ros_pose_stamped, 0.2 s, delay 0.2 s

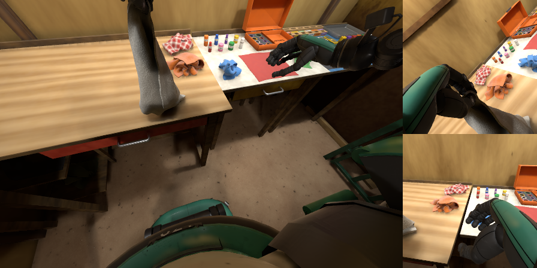R 456 -365 1012, 29 60 -74, 96 -16 24, 40, tips 15 19 124, 21 74 125, 4 75 125, -12 75 121, -28 77 109. L 531 -22 1137, 35 -16 -92, -84 39 -38, 0, tips 16 -48 120, 22 -60 125, 4 -58 124, -12 -54 121, -27 -56 109. Base. Head -17 49. Camera 145 -23 1241, 50 -20 -85, -29 -96 5
right_pose: {position: {x: 0.4564, y: -0.3647, z: 1.0124}, orientation: {x: -0.686, y: -0.633, z: -0.333, w: 0.132}}
right_gripper: {position: 0.0399}
right_thumb: {thumb_x: 0.0150, thumb_y: 0.0194, thumb_z: 0.1238}
right_index: {index_x: 0.0212, index_y: 0.0740, index_z: 0.1250}
right_middle: {middle_x: 0.0041, middle_y: 0.0745, middle_z: 0.1250}
right_ring: {ring_x: -0.0124, ring_y: 0.0746, ring_z: 0.1214}
right_little: {little_x: -0.0279, little_y: 0.0769, little_z: 0.1093}
left_pose: {position: {x: 0.5307, y: -0.0216, z: 1.1375}, orientation: {x: -0.528, y: 0.827, z: -0.163, w: 0.108}}
left_gripper: {position: 0.0000}
left_thumb: {thumb_x: 0.0159, thumb_y: -0.0481, thumb_z: 0.1204}
left_index: {index_x: 0.0223, index_y: -0.0597, index_z: 0.1253}
left_middle: {middle_x: 0.0041, middle_y: -0.0575, middle_z: 0.1240}
left_ring: {ring_x: -0.0123, ring_y: -0.0537, ring_z: 0.1213}
left_little: {little_x: -0.0274, little_y: -0.0556, little_z: 0.1090}
base: {forward: 0.0000, left: 0.0000, turn_left: 0.000}
head: {pan: -0.300, tilt: 0.849}

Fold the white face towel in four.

right_pose: {position: {x: 0.4632, y: -0.3307, z: 1.0121}, orientation: {x: -0.681, y: -0.589, z: -0.387, w: 0.199}}
right_thumb: {thumb_x: 0.0151, thumb_y: 0.0193, thumb_z: 0.1238}
right_index: {index_x: 0.0212, index_y: 0.0741, index_z: 0.1250}
right_little: {little_x: -0.0279, little_y: 0.0770, little_z: 0.1093}
left_pose: {position: {x: 0.5285, y: 0.0125, z: 1.1884}, orientation: {x: -0.518, y: 0.827, z: -0.185, w: 0.118}}
left_thumb: {thumb_x: 0.0195, thumb_y: -0.0692, thumb_z: 0.1083}
left_index: {index_x: 0.0201, index_y: -0.0408, index_z: 0.1173}
left_middle: {middle_x: 0.0044, middle_y: -0.0508, middle_z: 0.1208}
left_ring: {ring_x: -0.0123, ring_y: -0.0536, ring_z: 0.1213}
left_little: {little_x: -0.0275, little_y: -0.0555, little_z: 0.1090}
base: {forward: 0.0001, left: 0.0000, turn_left: 0.000}
